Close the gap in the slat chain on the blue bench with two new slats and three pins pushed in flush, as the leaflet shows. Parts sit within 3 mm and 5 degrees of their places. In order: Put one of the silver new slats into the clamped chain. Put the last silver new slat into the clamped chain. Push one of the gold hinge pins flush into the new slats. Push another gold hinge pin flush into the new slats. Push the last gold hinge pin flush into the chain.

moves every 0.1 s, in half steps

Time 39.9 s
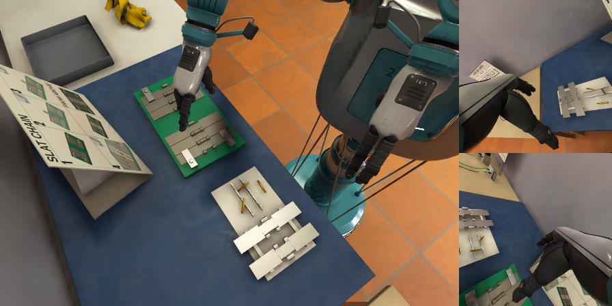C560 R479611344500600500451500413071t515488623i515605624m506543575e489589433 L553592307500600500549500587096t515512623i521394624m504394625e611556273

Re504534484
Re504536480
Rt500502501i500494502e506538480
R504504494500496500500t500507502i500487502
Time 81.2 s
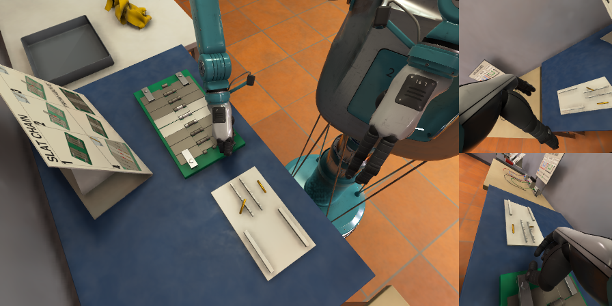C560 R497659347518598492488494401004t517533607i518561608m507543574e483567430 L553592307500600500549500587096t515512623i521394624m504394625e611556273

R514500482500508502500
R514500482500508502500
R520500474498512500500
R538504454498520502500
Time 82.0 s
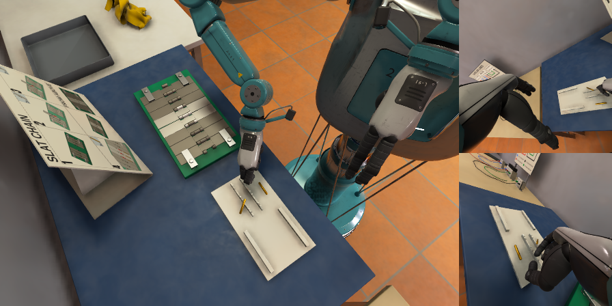C560 R513664326511598485459491409004t517533607i518561608m507543574e479586413 L553592307500600500549500587096t515512623i521394624m504394625e611556273

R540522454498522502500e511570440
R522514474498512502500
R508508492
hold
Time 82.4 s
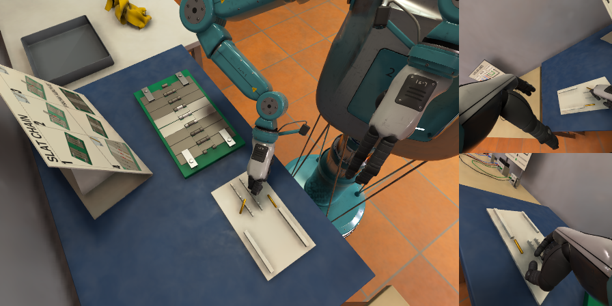C560 R517667321509598483452489413004t517533607i518561608m507543574e481596404 L553592307500600500549500587096t515512623i521394624m504394625e611556273

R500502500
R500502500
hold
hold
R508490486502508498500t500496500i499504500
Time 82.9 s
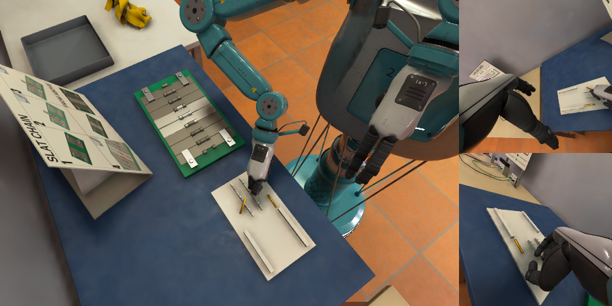C560 R517667321509598483453489413004t517533607i518561608m507543574e481597404 L553592307500600500549500587096t515512623i521394624m504394625e611556273

R520482468506518496500t500495501
R531492448508528494500t500496500
R537508438508534492500
R528512456506524494500
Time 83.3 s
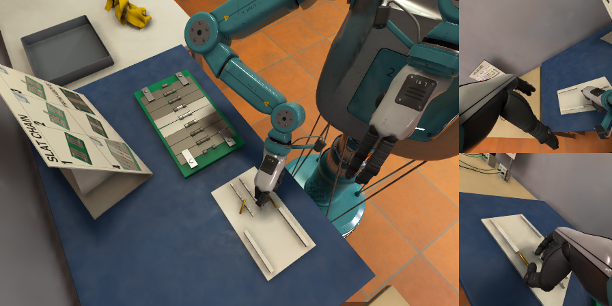C560 R523666311511598486437496423011t517528607i517565608m507543574e485605391 L553592307500600500549500587096t515512623i521394624m504394625e611556273

R514508482504510498500
R502504496
R500502500
Re496496498
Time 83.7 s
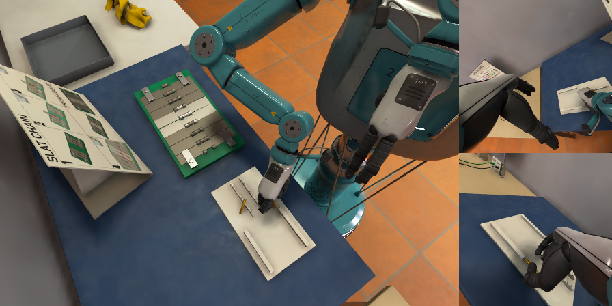C560 R525667309511599487433498426011t517528607i517565608m507543574e487608387 L553592308500600500549500587096t515512623i521394624m504394625e611556273

hold
hold
hold
R500508500496500496500
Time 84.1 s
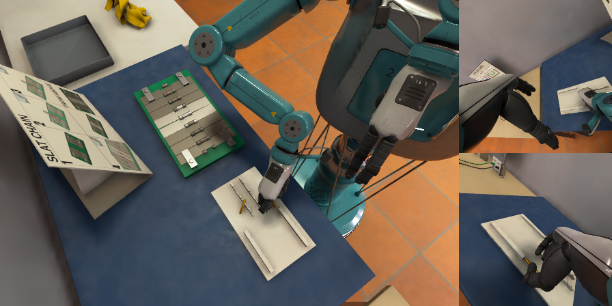C560 R525667309511599487433498425011t517528607i517565608m507543574e486607387 L553592307500600500549500587096t515512623i521394624m504394625e611556273

R500516502494500492500
R498520502496498494500
R498520502498498496500
R500516502
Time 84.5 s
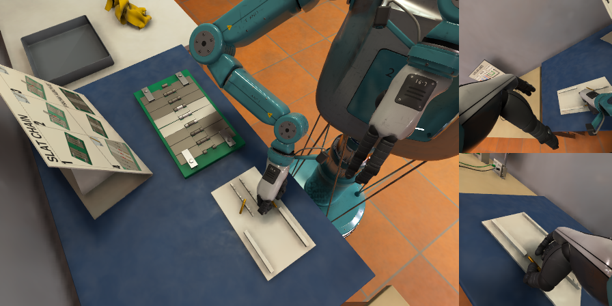C560 R525671309516598484434499425011t517528607i517565608m507543574e486608389 L553592308500600500549500587096t515512623i521394624m504394625e611556273

R500510500
R500506500
Rm499500500
hold
Rt500503500i500497500
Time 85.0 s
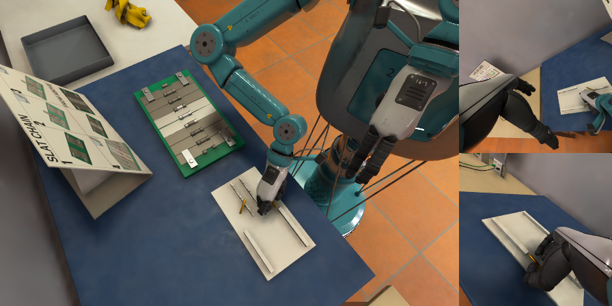C560 R525672309516597484434498425011t517528607i517565608m506543574e487608390 L553592307500600500549500587096t515512623i521394624m504394625e611556273

Rt500505500i500495500
Ri501495500
Ri501495500
Rt500502500i501495500
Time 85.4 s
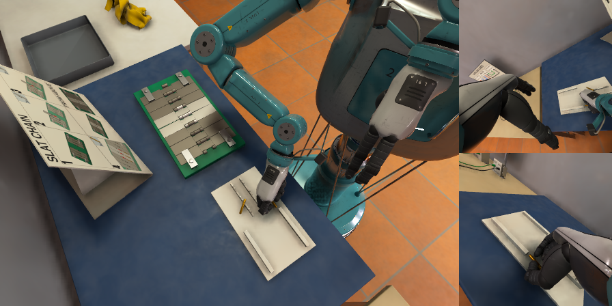C560 R525672309516597484434498425003t518533606i518560608m506543574e487608390 L553592308500600500549500587096t515512623i521394624m504394625e611556273

Ri500495500
Rt500502500i500495500
Rt500503500i500495500
Rt500503500i501494499
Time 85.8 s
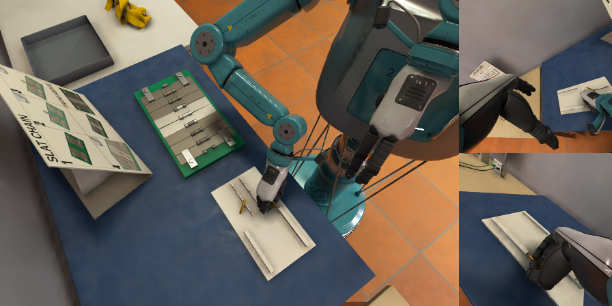C560 R525672309515597484434498425000t518536607i519555609m506543574e487608390 L553592307500600500549500587096t515512623i521394624m504394625e611556273

Rt500503500
Rt500499499i500499499
Rt500501498i500498498m500500499
Rt500502498m501500497
